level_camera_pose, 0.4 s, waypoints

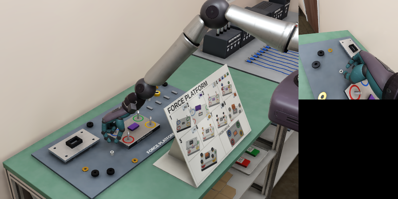R -128 882 1123, -3 98 -21, -99 0 15, 3, tips 16 33 122, 16 59 123, 7 43 73, -10 40 65, -22 39 58. Base. Camera 951, 1 53 85, 100 -1 0
R468720531497598479401500515003t500500500i500500500m500500500r500500500l500500500 B500500500

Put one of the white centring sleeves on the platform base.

R468721531497598480401500515014t499493502i498509502m500500501r500500501l500500501
